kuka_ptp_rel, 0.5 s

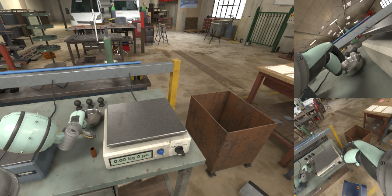R joints 101 45 -45 116 -77 91 -79, 409 -84 536, -18 72 -67, 96 -1 -28, 0, tips 33 78 95, 29 110 121, 6 40 64, -10 38 59. L joints 63 94 -107 116 -19 -69 129, 423 619 85, 43 43 -79, -55 -57 -61, 28, tips 15 -25 124, 21 -68 125, 4 -68 126, -12 -68 122. Torso joints 491. Camera 125 48 578, 71 45 -54, 53 -85 -1

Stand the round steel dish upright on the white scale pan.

R: GRIP(0.2)
L: PTP_REL {A1 -2.47, A2 -4.95, A3 -1.19, A4 -5.95, A5 -1.18, A6 -0.52, A7 4.48}
L: GRIP(26.3)
L: SET_thumb({thumb_x 0.2, thumb_y -1.2, thumb_z 0.0})
L: SET_index({index_x 0.0, index_y 1.3, index_z 0.2})
L: SET_middle({middle_x 0.0, middle_y 1.0, middle_z -0.5})
